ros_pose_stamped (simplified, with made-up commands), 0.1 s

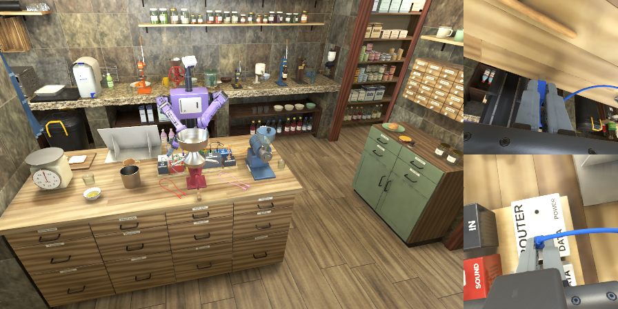R 668 -213 88, 0 -54 -84, -100 -1 0, 11. L 495 24 121, -53 -15 -83, 29 -96 -1, 11. Base. Camera 2397 -125 1128, -83 19 -53, 21 98 1
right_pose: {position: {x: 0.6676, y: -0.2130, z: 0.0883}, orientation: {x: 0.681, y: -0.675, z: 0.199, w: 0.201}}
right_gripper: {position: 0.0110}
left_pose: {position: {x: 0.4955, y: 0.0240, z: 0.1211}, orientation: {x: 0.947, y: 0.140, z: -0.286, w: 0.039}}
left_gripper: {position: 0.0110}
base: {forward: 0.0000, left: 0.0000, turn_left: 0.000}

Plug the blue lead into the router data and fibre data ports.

right_pose: {position: {x: 0.6670, y: -0.2130, z: 0.0800}, orientation: {x: 0.681, y: -0.675, z: 0.198, w: 0.202}}
right_gripper: {position: 0.0000}
left_pose: {position: {x: 0.4954, y: 0.0238, z: 0.1211}, orientation: {x: 0.947, y: 0.140, z: -0.286, w: 0.039}}
left_gripper: {position: 0.0000}
